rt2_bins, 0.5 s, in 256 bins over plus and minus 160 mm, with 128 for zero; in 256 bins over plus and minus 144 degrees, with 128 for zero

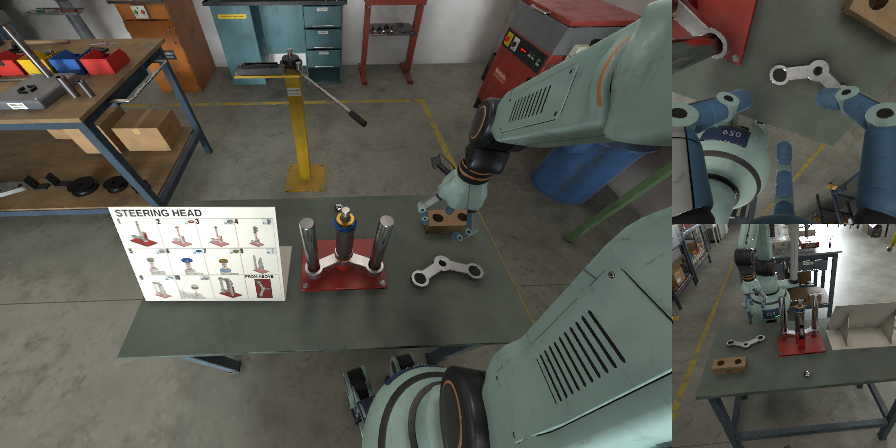R 320 -142 266, 0 1 -100, -32 -95 -1, 68, tips 0 -41 144, 37 21 144, -37 21 144. Base. Camera 45 192 734, 57 -14 -81, -24 -97 0

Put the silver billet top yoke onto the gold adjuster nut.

0 123 79 40 128 128 118 133 128 128 128 128 128 128 128 128 128 128 128 128
